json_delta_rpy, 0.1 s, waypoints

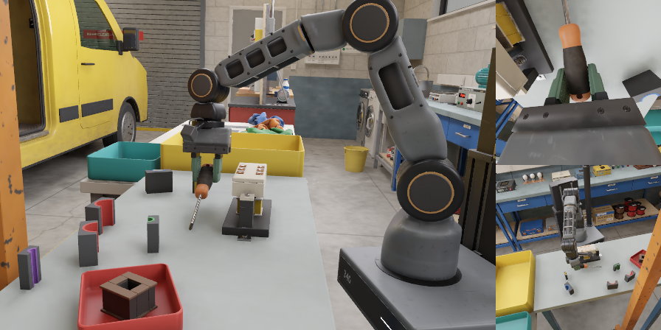R 459 -187 63, 2 11 -99, 97 -26 -1, 32. Base. Camera 535 723 298, -17 -96 -22, -98 17 4

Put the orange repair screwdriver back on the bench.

{"arm": {"position": {"x": -2.0, "y": -11.8, "z": -44.0}, "rotation": {"roll": -4.2, "pitch": 0.8, "yaw": 0.0}, "grip": 0.00}}
